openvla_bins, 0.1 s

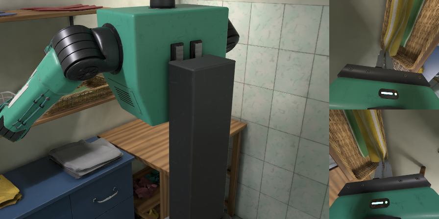R -344 -244 1550, -59 34 73, -43 -90 7, 5. L -506 -175 1386, -58 34 74, 45 89 -6, 4. Base. Camera 894, 0 -92 -38

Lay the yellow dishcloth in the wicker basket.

121 131 136 121 130 122 6 121 131 136 122 130 122 4 128 128 128
